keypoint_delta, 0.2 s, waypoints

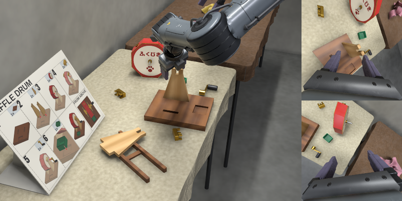R 242 525 1548, -46 88 9, -29 -24 92, 94. L 82 631 1179, 5 83 56, 82 -36 45, 66. Base. Camera 814, 0 54 84, 100 0 0

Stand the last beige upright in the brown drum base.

R500500500 L503494503475514495498511462 B500500500
